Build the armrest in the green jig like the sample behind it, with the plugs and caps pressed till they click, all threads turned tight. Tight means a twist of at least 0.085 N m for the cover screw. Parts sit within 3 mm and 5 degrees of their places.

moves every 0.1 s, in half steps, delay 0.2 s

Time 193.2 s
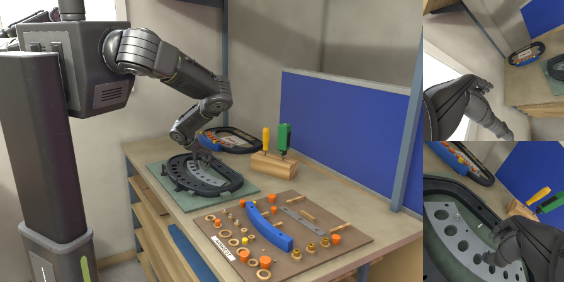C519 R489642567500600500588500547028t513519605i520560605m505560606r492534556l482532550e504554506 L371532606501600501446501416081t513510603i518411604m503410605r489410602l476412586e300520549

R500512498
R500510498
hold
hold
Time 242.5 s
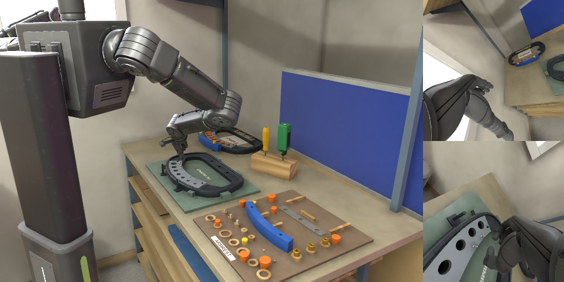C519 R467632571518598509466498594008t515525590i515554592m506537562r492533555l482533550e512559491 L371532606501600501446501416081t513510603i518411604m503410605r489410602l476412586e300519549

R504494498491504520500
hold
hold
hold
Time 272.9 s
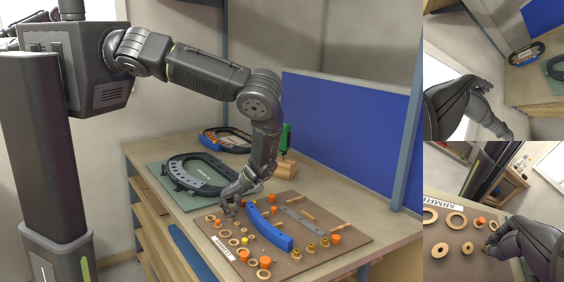C519 R514646482500600500402500518002t512530605i520544606m505546605r492534554l483533549e529541441 L371532606501600501446501416081t513510603i518411604m503410605r489410602l476412586e300519549

R487420520
R472410543
R455416572
R440430598
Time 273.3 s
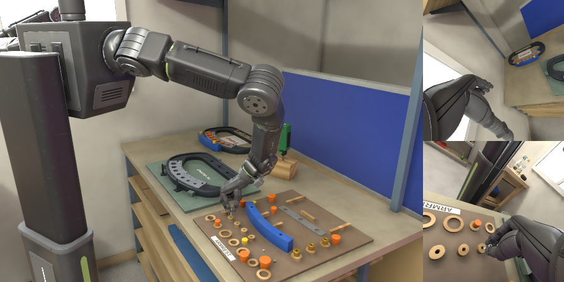C519 R513636484500600500402500518002t512530605i520544606m505546605r492534554l483533549e529535437 L371532606500600501446501416081t513510603i518411604m503410605r489410602l476412586e300519549

R432448618502500502500e512508562
R425464627e511518582
R423478631e508524602
R421488631e502528612
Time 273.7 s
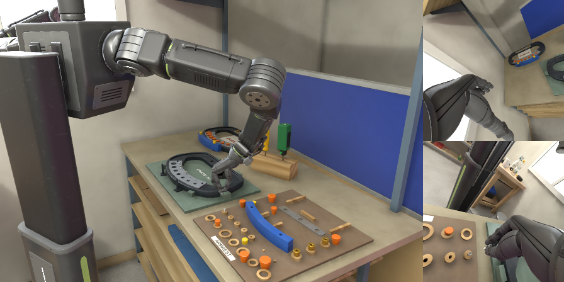C519 R505628498500600500402500518002t512530605i520544606m505546605r492534554l483533549e531535444 L371532606500600501446501416081t513510603i518411604m503410605r489410602l476412586e300519549

R421496631e493532622
R421502633500500498500
R419510631500500492500
R419516631499500484500
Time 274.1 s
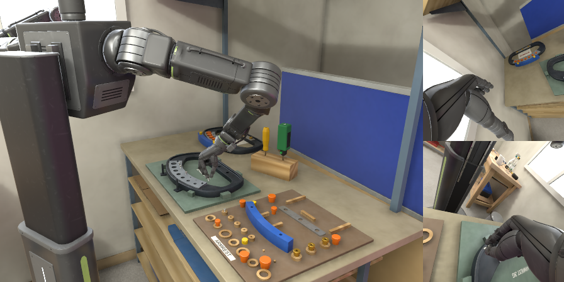C519 R492626521500600500402500518002t512530605i520544606m505546605r492534554l483533549e531540462 L371532606500600501446501416081t513510603i518411604m503410605r489410602l476412586e300519549

R423524625497500476500e454516648
R430534611497500470500
R447542582497500470500
R464546553499500474500
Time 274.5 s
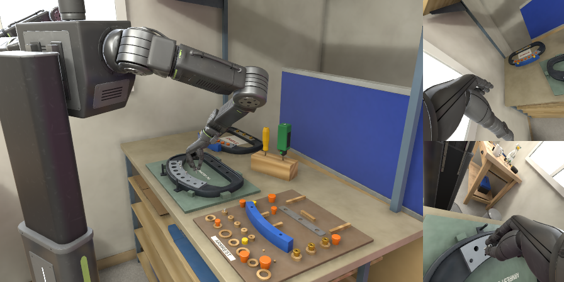C519 R480630541510599497402510518002t512530605i520544606m505546605r492534554l483533549e525544484 L371532606500600501446501416081t513510603i518411604m503410605r489410602l476412586e300519549

R481534525
R492520508500500492500
hold
hold
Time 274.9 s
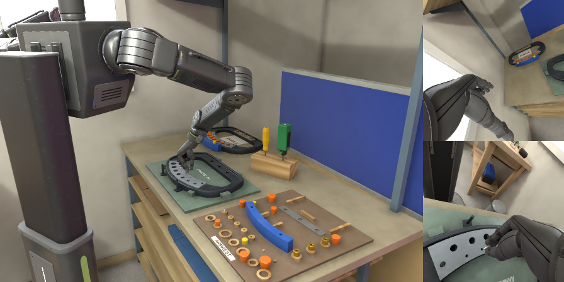C519 R476635548521598496404521518002t512530605i520544606m505546605r492534554l483533549e519546494 L371532606501600500446501416081t513510603i518411604m503410605r489410602l476412586e300520549

hold
hold
R502506496500500502500
R504514494500500504500
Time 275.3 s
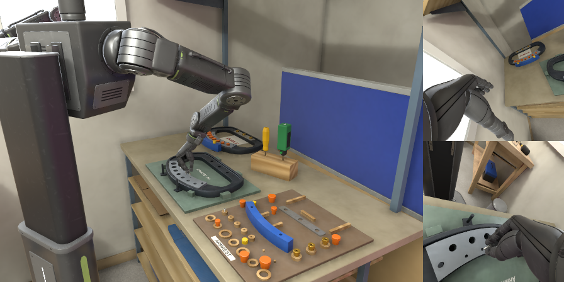C519 R476636548521598496404522518002t512530605i520544606m505546605r492534554l483533549e518546495 L371532606501600501446501416081t513510603i518411604m503410605r489410602l476412586e300520549

R504516494
R502514496
R500508496500500504500
R500504498502500506500
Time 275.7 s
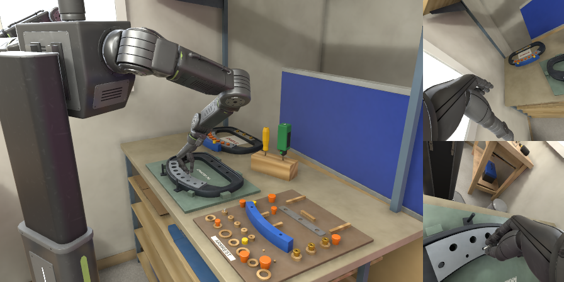C519 R476638548520598496404520517002t512530605i520544606m505546605r492534554l483533549e518548494 L371532606501600501446501416081t513510603i518411604m503410605r489410602l476412586e300520549

R502502496503500516500
R508502496505500526500
R512502494507500534500
R516502495507500534500
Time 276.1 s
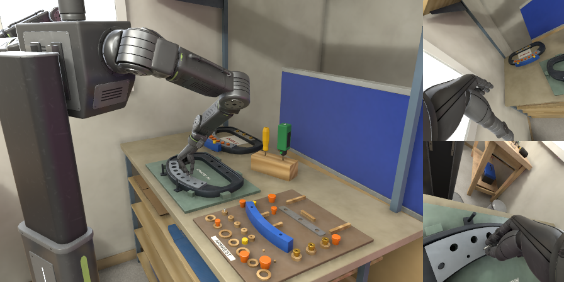C519 R476639548513599497402514518002t512530605i520544606m505546605r492534554l483533549e518550492 L371532606501600500446501416081t513510603i518411604m503410605r489410602l476412586e300520549

R512502496507500524500
hold
hold
hold
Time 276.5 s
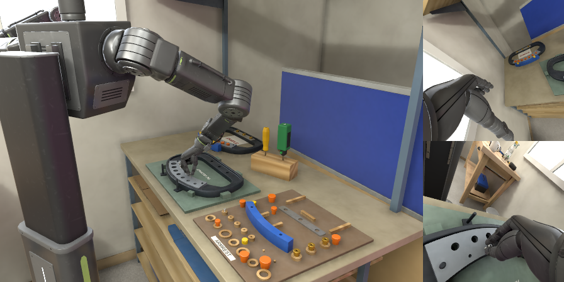C519 R478639547498600500402498518002t512530605i520543606m505546605r492534554l483533549e518554487 L371532606501600501446501416081t513510603i518411604m503410605r489410602l476412586e300520549

hold
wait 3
R500498496
hold
hold
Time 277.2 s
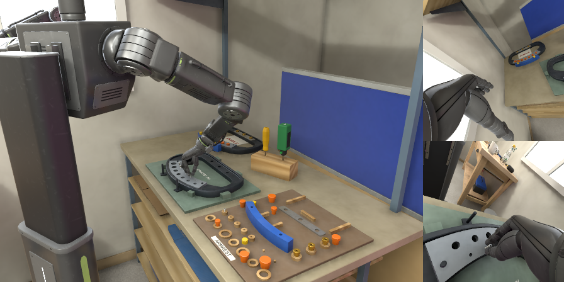C519 R478639547498600501402498518002t512530605i520544606m505546605r492534554l483533549e518555487 L371532606501600501446501416081t513510603i518411604m503410605r489410602l476412586e300520549

hold
R500506496498500500500
R500510496
R500510496
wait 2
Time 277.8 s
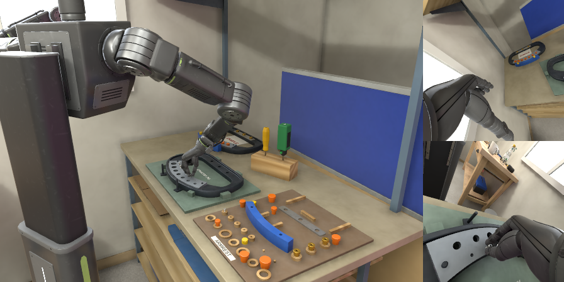C519 R478640547498600500402498518002t512530605i519543606m505546605r492534554l483533549e517555487 L371532606501600501446501416081t513510603i518411604m503410605r489410602l476412586e300520549

hold
Rt501503499
Rt500501500i500501500m500499500
Rt500499500m500501500
Rt500499500i500502501m500502500
Rt500498500i500503501m500503500
Rt500498500i500504501m500503500
Rt500495500i500508500m500505500
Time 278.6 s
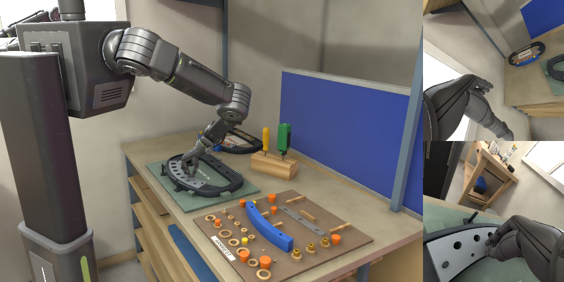C519 R478641547498600499402498518005t512528605i519543606m506548605r492534554l483533549e517555487 L371532606501600501446501416081t513510603i518411604m503410605r489410602l476412586e300520549

Rt501496500i500512499m500505500r500500501l500500501
Rt501498499i500514499
Ri501506499
Ri501500500r500500501
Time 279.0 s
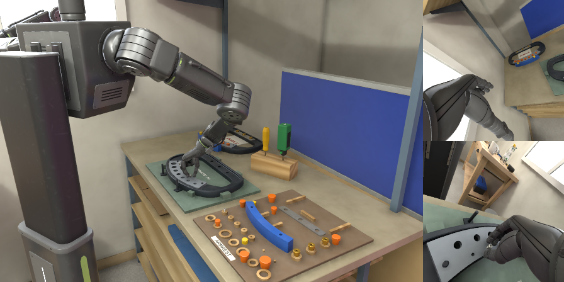C519 R478641547498600499402498518018t512524605i519556606m506553605r492534554l482533549e517555487 L371532606501600501446501416081t513510603i518411604m503410605r489410602l476412586e300520549

hold
hold
hold
hold
R500492496
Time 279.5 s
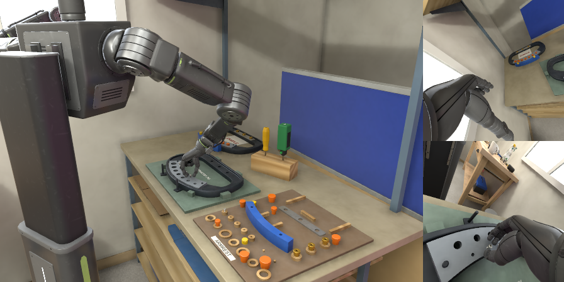C519 R478641547498600500402498518016t512525604i520554606m506554605r492534555l482533550e517555487 L371532606501600501446501416081t513510603i518411604m503410605r489410602l476412586e300520549

R502484498
R502472504
R504466510e510478508
R501464514
R503466514
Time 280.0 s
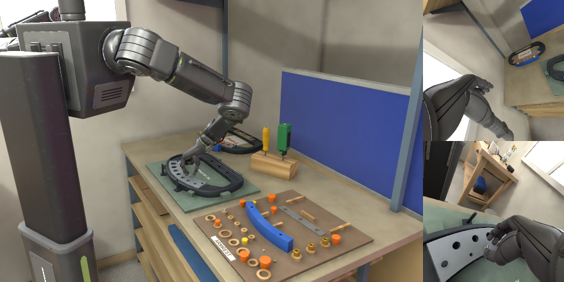C519 R478638548498600500402498518016t512525604i520554606m506554605r492534555l482533550e518554487 L371532606501600501446501416081t513510603i518411604m503410605r489410602l476412586e300520549

hold
R502486504
hold
hold
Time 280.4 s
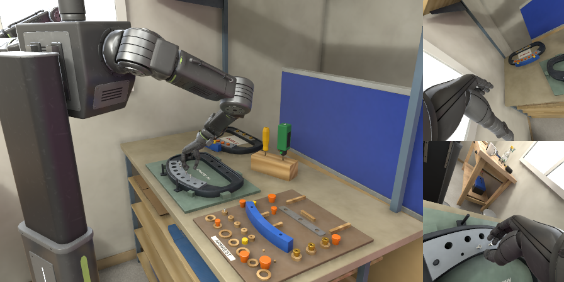C519 R478634550498600500402498518016t512525604i520554606m506554605r492534555l482533550e519551488 L371532606501600501446501416081t513510603i518411604m503410605r489410602l476412586e300520549

hold
R513492474
R526486451
R545478418502500498500
R558476394502500496500e550462406
